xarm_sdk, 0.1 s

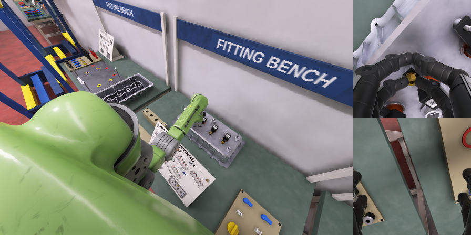R 147 -494 168, 0 0 -100, 42 91 0, 126, tips 18 -74 147, 18 74 147, -18 74 147, -18 -74 147. L 563 225 97, 14 -2 -99, 81 58 10, 0, tips 19 4 145, 18 -5 145, -18 -11 145, -18 11 146. Base. Head 38 53. Camera 91 46 812, 47 37 -80, 61 -79 0
right.set_servo_cartesian([147.2, -493.6, 167.6, -179.8, 0.1, 154.9])
right.set_gripper_position(850)
right.move_thumb(18.4, -73.8, 146.7)
right.move_index(18.4, 73.7, 146.7)
right.move_middle(-18.4, 73.7, 146.7)
right.move_ring(-18.4, -73.7, 146.7)
left.set_servo_cartesian([563.1, 225.3, 96.6, 174.3, 5.4, 124.8])
left.set_gripper_position(0)
left.move_thumb(18.5, 4.4, 144.9)
left.move_index(18.4, -5.2, 145.0)
left.move_middle(-18.4, -11.3, 145.0)
left.move_ring(-18.4, 11.3, 146.3)
base.move(0.0, 0.0, 0.0)
head.move(37.9, 53.0)

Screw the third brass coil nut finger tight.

right.set_servo_cartesian([147.2, -493.7, 167.4, -179.8, 0.1, 154.9])
right.move_index(18.4, 73.6, 146.7)
right.move_middle(-18.4, 73.6, 146.7)
left.set_servo_cartesian([566.6, 226.9, 97.9, 172.8, 3.9, 111.6])
left.move_thumb(18.5, -16.1, 132.0)
left.move_index(18.4, 26.3, 123.5)
left.move_middle(-18.4, 21.7, 124.9)
left.move_ring(-18.4, -23.9, 124.1)
head.move(37.8, 53.0)
